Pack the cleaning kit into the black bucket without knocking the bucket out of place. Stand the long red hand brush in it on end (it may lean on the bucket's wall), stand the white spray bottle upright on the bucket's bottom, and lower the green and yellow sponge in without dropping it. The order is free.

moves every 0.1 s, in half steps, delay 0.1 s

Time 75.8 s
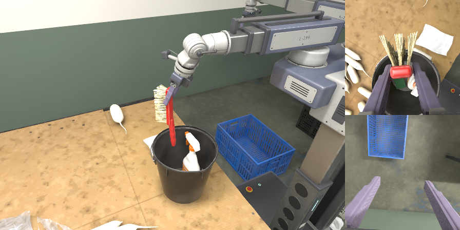C536 R629623673500600500410500457080e640560650 L497619439468593517547500588036e541560437

hold
L502496501
hold
R502502501 L502500501
R502508501e500510500 L502506501e500510500
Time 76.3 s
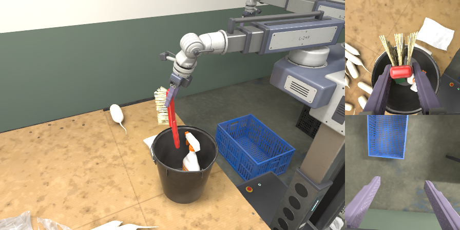C536 R629623673500600500410500457080e640560650 L498620438471595515547500588036e540560437

R502518501e500520500 L502516501e500520500
R502530501e500532500 L502528501e500532500
R502542501e500542500 L502540501e498542499
R502552501e500548500 L502550501e497548501
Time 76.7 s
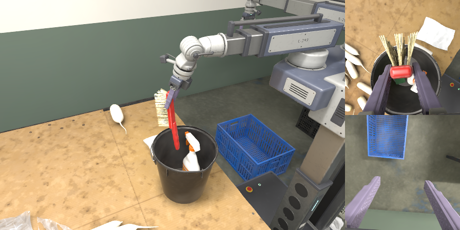C536 R629626673500600500410500457080e640563650 L498623438471595515547500588036e540563437

R502562501e500550500 L502558501e493550502
R502560501e500550500 L502558501e493550502
R502562501e500550500 L502558501e496550501
R502562501e500550500 L502558501e497550501
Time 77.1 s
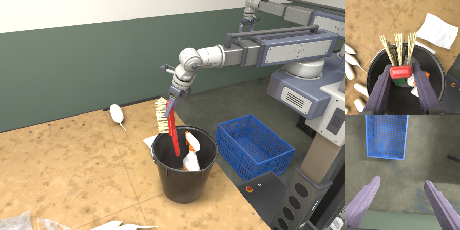C536 R629636673500600500410500457080e640573650 L498633438473595515547500588036e539573437

R502562501e500550500 L502558501e498550499
R502562501e500550500 L502556501e498550499
R502560501e500550500 L502556501e500550500
R502560501e500550500 L502556501e500550500
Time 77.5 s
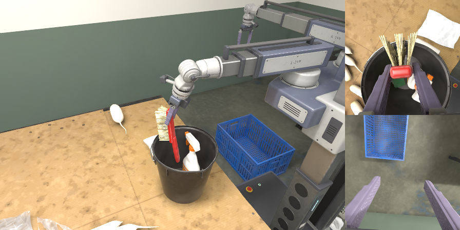C536 R629646673500600500410500457080e640583650 L498643438473595514547500588036e539583437

R502564501e500550500 L502558501e497550501
R502562501e500550500 L502556501e498550499
R502560501e500550500 L502556501e498550499
R502562501e500550500 L502556501e498550499
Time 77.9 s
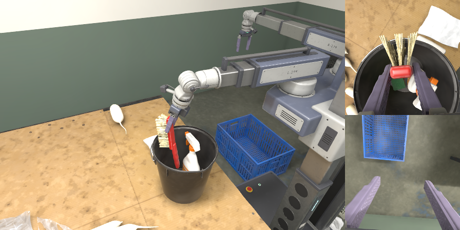C536 R629656673500600500410500457080e640593650 L498653439473595514547500588036e539593437

R502562501e500550500 L502556501e498550499
R502560501e500550500 L502556501e498550499
R500562500e500550500 L502558501e498550499
R500562500e500550500 L502558501e498550499
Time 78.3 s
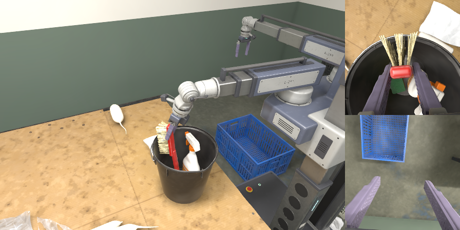C536 R629666673500600500410500457080e640603650 L498663439473595515547500588036e539603437

R500560500e500550500 L503556499e498550499
R502554501e500550500 L502550501e503550497
R502544501e500544500 L502538501e505544497
R502528501e500530500 L502524501e503530499
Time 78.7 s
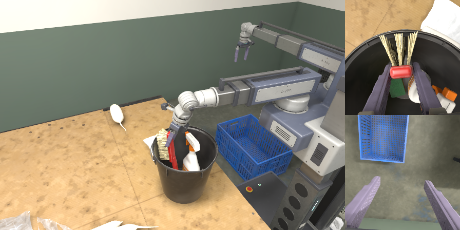C536 R629676673500600500410500457080e640613650 L498673438472595515547500588036e539613437

Le501512498
hold
hold
R502500501
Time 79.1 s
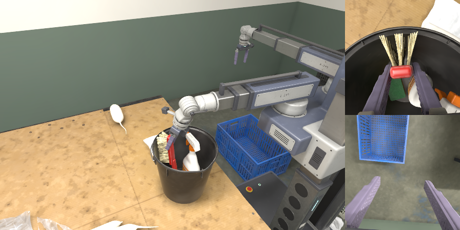C536 R629679673500600500410500457080e640617650 L498676439471595515547500588036e540617437

hold
hold
L502498501
R502502501 L502500501
R502504501 L502502501
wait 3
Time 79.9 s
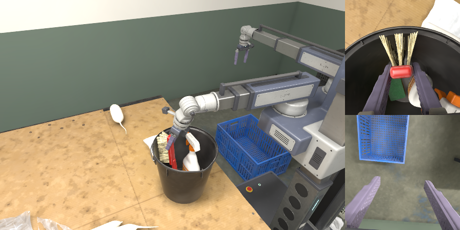C536 R629680673500600500410500457080e640617650 L498676439471594515547500588036e540617437

L498498499500500500500
hold
hold
R498498499
L497500501500500500527
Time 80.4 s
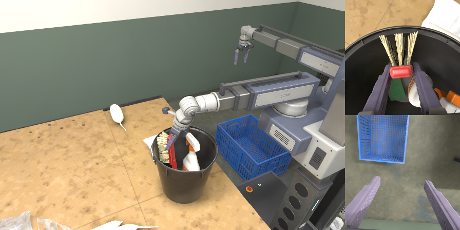C536 R630680673500600500410500457080e640617650 L498676438471594515547500588036e540617437

hold
hold
hold
hold
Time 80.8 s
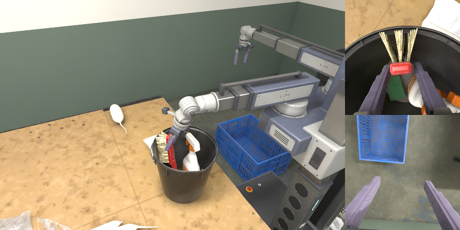C536 R629680673500600500410500457080e640617650 L498677439471595515547500588047e540617437

hold
hold
hold
hold
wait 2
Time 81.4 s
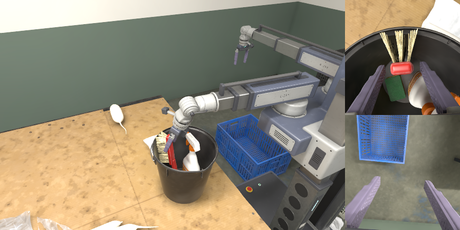C536 R629680673500600500410500457080e640617650 L498677439471594515547500588063e540617437

hold
L502498501501500498500
hold
hold
L500498500
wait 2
R502496501 L502494501
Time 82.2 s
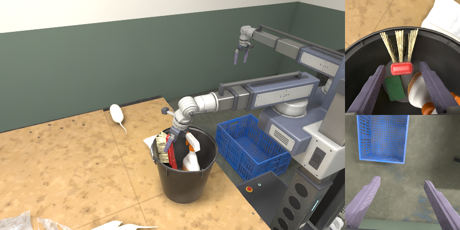C536 R629680673500600500410500457080e640617650 L498677439472595515547499588063e539617437

R502486501e500488500 L502486501e501488503
R502472501e500474500 L502472501e501474503
R500456500e500460500 L502456501e502460501
R500444500e500452500 L502442501e504452499
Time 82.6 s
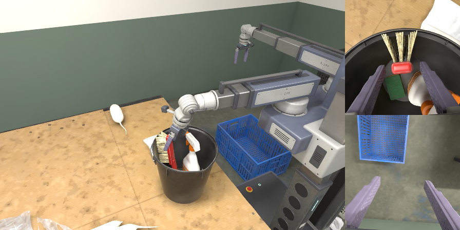C536 R629677673500600500410500457080e640615650 L498674439472595515547499588063e539615437

R500432500e500448500 L500432500e509448499
R502436501e500450500 L500436500e506450500
R502436501e500450500 L502436501e504450501
R502436501e500450500 L502436501e504450501
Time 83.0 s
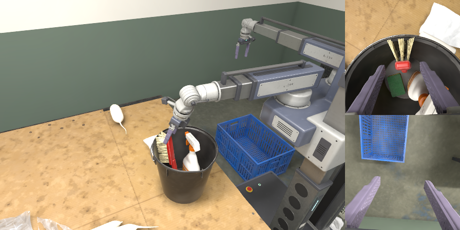C536 R629667673500600500410500457080e640605650 L498663439470594516547500588063e540605437

R502434501e500450500 L502436501e504450501
R502436501e500450500 L500438500e502450501
R502438501e500450500 L502440501e501450503
R502436501e500452500 L502438501e501452503
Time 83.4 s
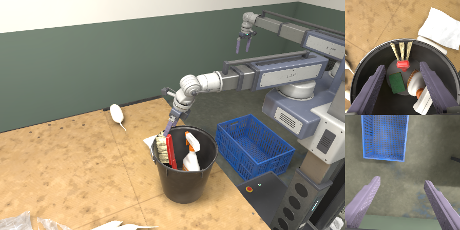C536 R629657673500600500410500457080e640595650 L498653439470594516547499588063e540595437

R502436501e500450500 L502438501e502450501
R502442501e500450500 L502444501e499450502
R500454500e500456500 L502456501e494456504
R500472500e500474500 L500474500e496474505
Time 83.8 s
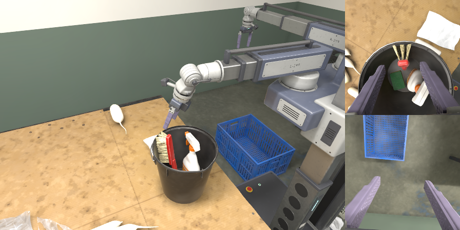C536 R629647673500600500410500457080e640585650 L498643439471594516547499588063e540585437

hold
hold
hold
L502498501
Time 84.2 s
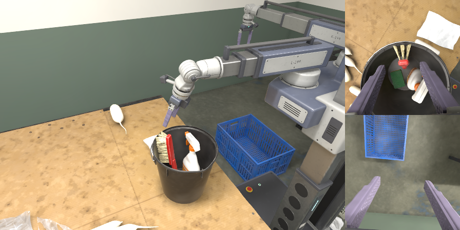C536 R629645673500600500410500457080e640582650 L498641439472595515547499588063e539582437

hold
L502498507499500502517
L501498528497506501500
L504498554496512501500
L506498580495518503500
L509498595494520504500
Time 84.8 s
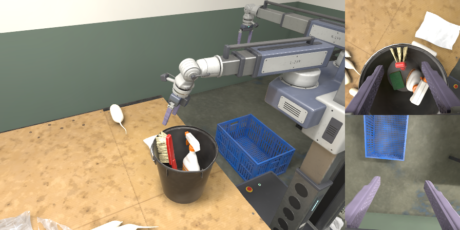C536 R629645672500600500410500457080e640582650 L498641443472595515550501587073e539582441

L515498604494522504500
L518498607494524504500
L520496605494524504500
L524496602494524504500
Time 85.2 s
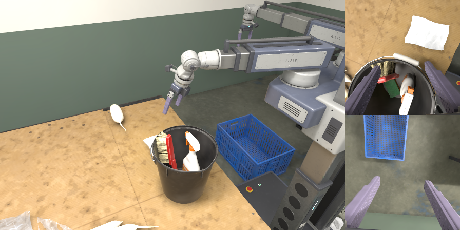C536 R629645673500600500410500457080e640582650 L499641463472595515562506579080e542582457

L530496602496524505500
L532496595496524505500
L528496576496520505500
L519496550497512503500
